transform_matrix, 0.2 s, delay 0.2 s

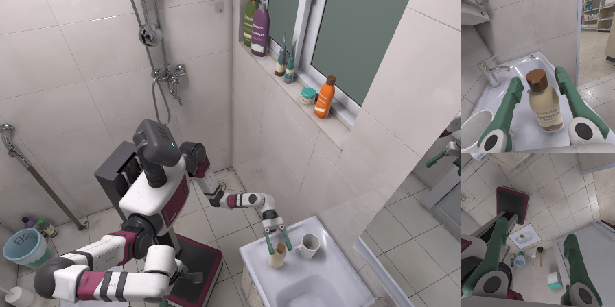R 271 -288 1147, 0 0 -100, 0 -100 0, 100. L 538 30 949, 55 -83 -9, -83 -56 1, 59. Camera 518 -449 2016, -25 62 -75, 93 37 0
right matrix: 1.000 0.000 0.000 0.271 0.000 -1.000 0.000 -0.288 0.000 0.000 -1.000 1.147; gripper: 0.100
left matrix: 0.055 -0.831 0.554 0.538 -0.071 -0.557 -0.828 0.030 0.996 0.006 -0.090 0.949; gripper: 0.059

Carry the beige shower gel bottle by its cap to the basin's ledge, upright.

right matrix: 1.000 0.001 0.000 0.271 0.001 -1.000 0.000 -0.287 0.000 0.000 -1.000 1.147
left matrix: 0.052 -0.831 0.553 0.506 -0.072 -0.556 -0.828 0.078 0.996 0.004 -0.089 0.967; gripper: 0.070
